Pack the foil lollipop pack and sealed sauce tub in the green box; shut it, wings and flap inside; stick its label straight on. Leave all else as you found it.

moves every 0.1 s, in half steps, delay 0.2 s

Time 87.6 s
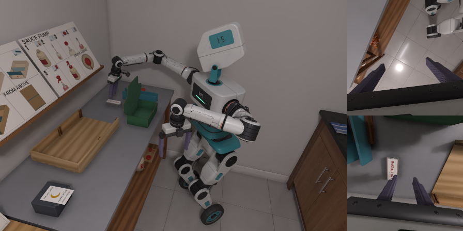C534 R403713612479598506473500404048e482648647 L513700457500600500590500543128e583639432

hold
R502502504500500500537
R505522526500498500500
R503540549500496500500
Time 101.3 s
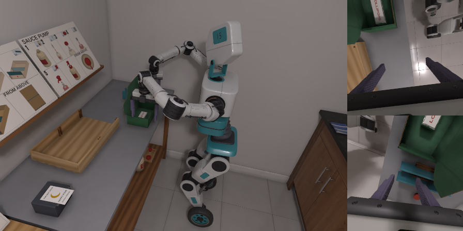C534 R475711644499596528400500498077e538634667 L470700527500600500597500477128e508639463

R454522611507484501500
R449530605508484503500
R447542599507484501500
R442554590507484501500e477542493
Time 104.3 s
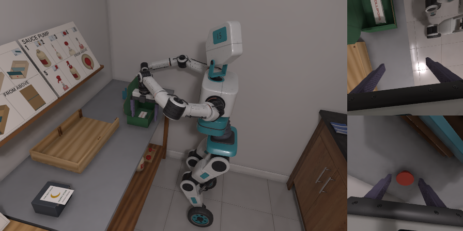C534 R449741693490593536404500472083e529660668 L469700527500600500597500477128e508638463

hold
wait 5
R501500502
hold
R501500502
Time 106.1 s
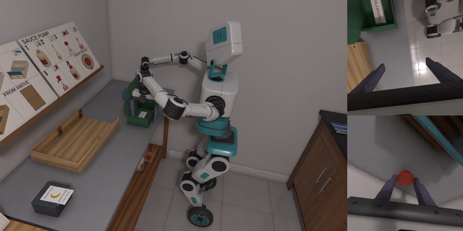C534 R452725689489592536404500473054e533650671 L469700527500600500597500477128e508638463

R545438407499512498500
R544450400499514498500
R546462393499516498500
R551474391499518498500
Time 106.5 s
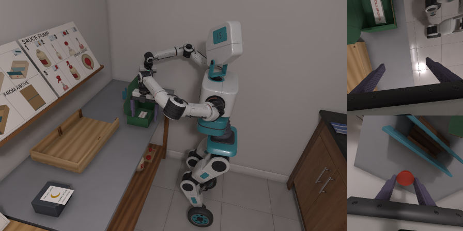C534 R462711669492592537402499480054e537637670 L469700527500600500597500477128e508638463

R553484390499520498500
R549498387497520499500e484476457
R544508385497522499500
R528518384499524498500
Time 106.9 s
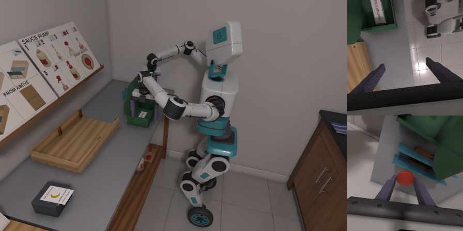C534 R473707645497592538400499494054e536631662 L469700527500600500597500477128e508638463

R506526385499526498500
R476534395499526498500
R452536410498522501500
R448532434499516503500
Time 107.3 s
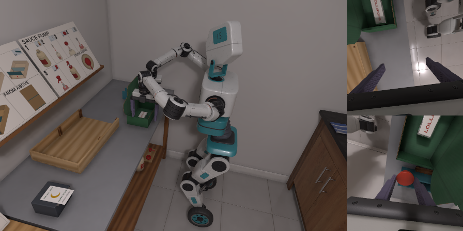C534 R474712621506592538401501514054e526634644 L470700527500600500597500477128e508638463

R459522459499510503500
R476510482
R492502497501500502500
hold
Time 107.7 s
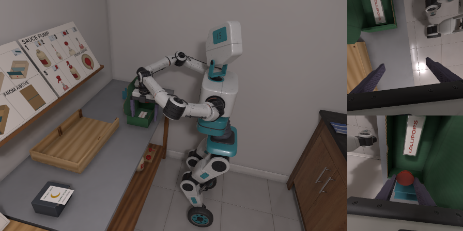C534 R466717610509593536403501523054e520643630 L469700527500600500597500477128e508638463

R500500500500500500500
hold
R500502500
R500512500
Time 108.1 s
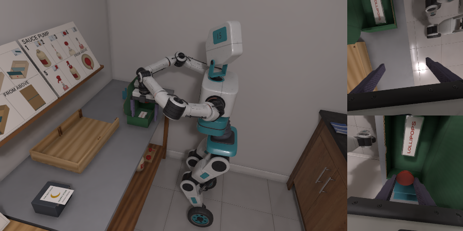C534 R466717610509593537403500523054e520643630 L469700527500600500597500477128e508638463

R500526500
R500548500
R500566500
R500568500
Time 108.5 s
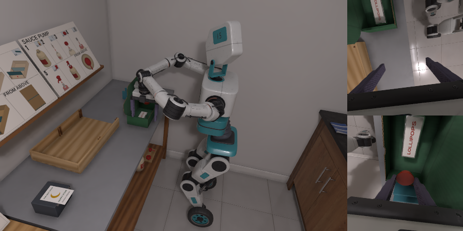C534 R466723610509593537403500523054e519646630 L469700527500600500597500477128e508638463

R497560499
R497548499e495522494
R500536500e497512495
R500522500
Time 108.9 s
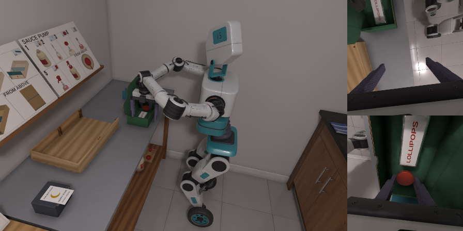C534 R466736610509593537403500523054e517653629 L469700527500600500597500477128e508638463

R502514499
R500506500
hold
hold
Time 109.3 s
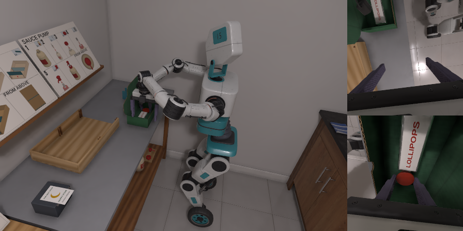C534 R466740610509593537403500523054e517654629 L469700527500600500597500477128e508638463

hold
R500500500500500500512
hold
hold
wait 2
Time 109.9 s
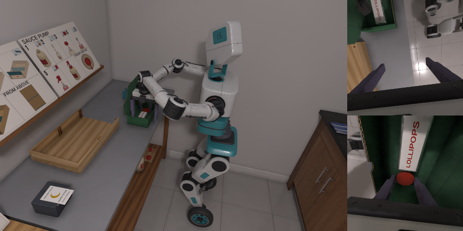C534 R466740610509593536403500523066e517654629 L469700527500600500597500477128e508638463

hold
R500492500
R500478500
R500456500
R500432500
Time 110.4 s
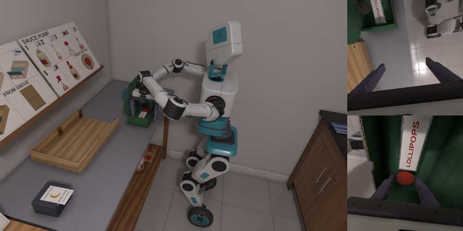C534 R466738610509593537403500523066e517653629 L469700527500600500597500477128e508638463

R503414505498500501463
R508408512496500502500
R511406519492500502500 L500496509500500500460
R517406532487500501500 L499490522500500500460
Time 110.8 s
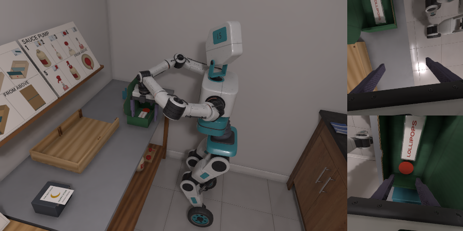C534 R466720611507593535403499522060e520643633 L469700527500600500597500477128e508638463

R519410542481500502500 L499480547500500500460
R517414547479502503500 L500470577500500500460
R502426547479502503500 L496464592500500500460
R474442545478500504500 L490464593500500500460
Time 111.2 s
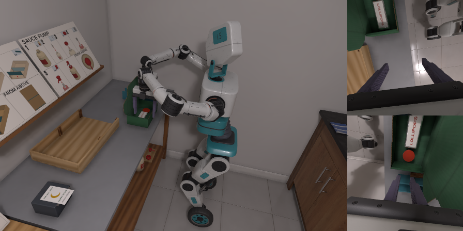C534 R470700620505597523403500523029e528632648 L469695537500600500597500477086e504635471

R448460539479500503500 L476470582500500500465e479474584
R428476531482500504500 L462480566
R425490524485500505500 L446488551
R440494519488500503500 L426496541
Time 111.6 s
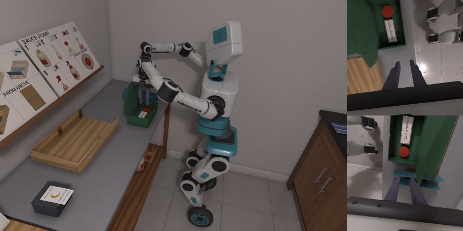C534 R460690628502600506403501523029e528634650 L464689555501600500597499477030e499630490

R459498512493500503500 L411500532
R480500505 L409504522
R494500501 L413506516
L430506510
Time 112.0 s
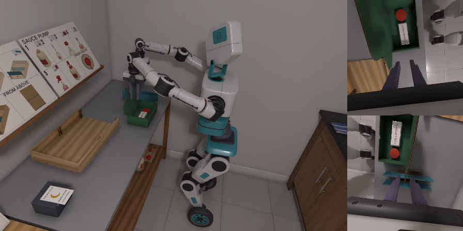C534 R451689631501600499403501523029e523639642 L446688563501600500597499477030e495634508

L451504507
L473502504
L489500501
R500500500
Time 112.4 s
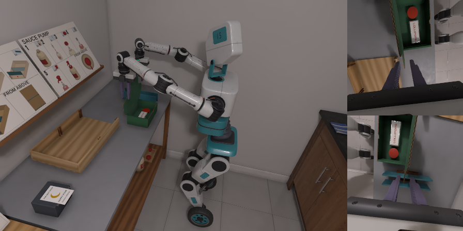C534 R451689631500600500403500523029e523639642 L435689565501600500597499477030e494639522

hold
hold
R500508500 L500508500
R500520500 L500520500
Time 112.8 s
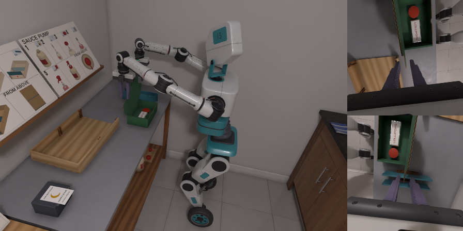C534 R451689631500600500403500523029e523639642 L435689565500600500597500477030e494639522

R500538500 L500538500
R503552501 L500552500
R502546499 L498546501
R500532500500502500470 L500532500500500500470
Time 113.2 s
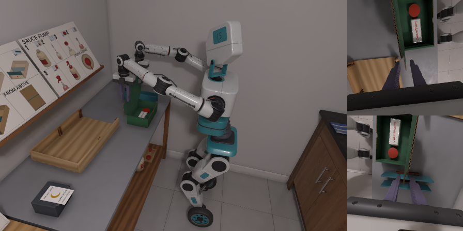C534 R451697631500600500403500523029e524641647 L435697565500600500597500477030e493642518

R500516500 L502516499
L500504500
hold
hold
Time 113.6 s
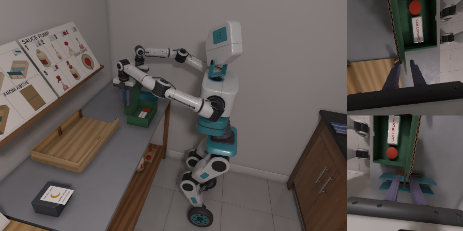C534 R451701631500600500403500524017e524642648 L435701565500600500597500477009e492643517

hold
hold
R502500499500506500500 L503500501500494500500
R504500498500514500500 L504500500500486500500
R507500497500526500500 L507500501500474500500
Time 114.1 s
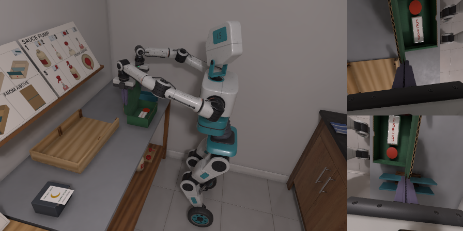C534 R451701631500600500403500524001e524642648 L435701565500600500597500477002e492643516

R509500496500538500500e510486507 L512500501500462500500
R513500494500546500500 L513500500500454500500e506486484
R512500492499548503500 L516500501501452502500
R514500491500548504500 L517500503502450504500
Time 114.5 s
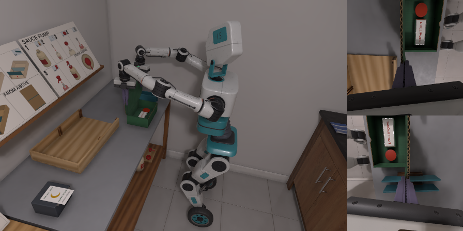C534 R453701631500600500411500546001e525640650 L437701565500600500600500500002e492641514

R513502490500548504500 L517502503502450504500
R514502487498548505500 L517502503503452503500
R514502487498550505500 L518502505504452505500
R513502485499550507500 L518502505504452505500
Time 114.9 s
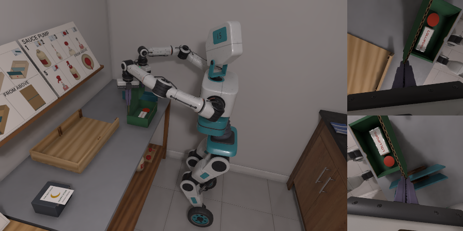C534 R456701629497600501434497575001e529636655 L441701565496600501593503537002e493638508

R513504485497548508500 L519502507505452506500
R511504486496546511500 L519504507508452507500
R511504486497546512500 L519504507508452507500
R511506486495548513500e521474508 L518504510509454509500e512476483
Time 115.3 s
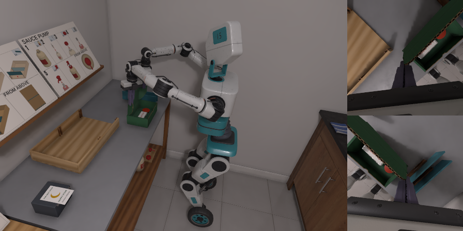C534 R459702626491600502466495594001e533632658 L445702566490600502573505568002e495634503

R512506483496546515500 L518506510511454510500
R513508485495544518500 L519508509512454512500
R513508485494544520500 L519508509516456515500
R516512486496536526500 L521512503515464519500
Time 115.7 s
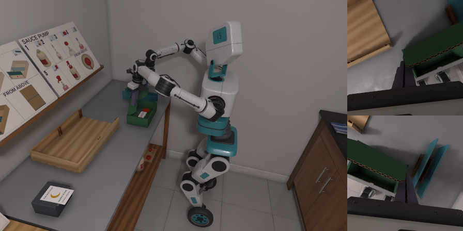C534 R462703622481598505501495600001e538626660 L448703568481598505544504590002e498629499

R521518488500526533500 L524518500515474528500
R527526492504516538500e532474512 L527526496514486535500
R531532495508508542500e518494516 L532532492512494541500e517478485
R529536496511504543500e498518519 L528536489511496543500e501502493
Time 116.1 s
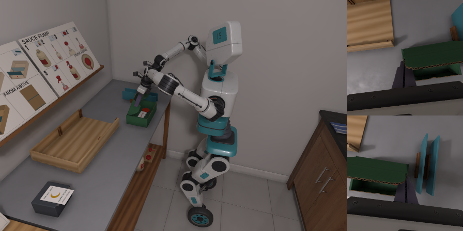C534 R465707619460591510524501597001e545620662 L453707569459591510522499598002e503623493

R525538497512502545500e476540515 L524538491509498544500e485518511
R519540498510502546500e455550499 L518540492510498546500e473530532
R515540500510502546500 L515540493512498545500e463546552
R511534499509502538500 L512534497510498537500e462554557
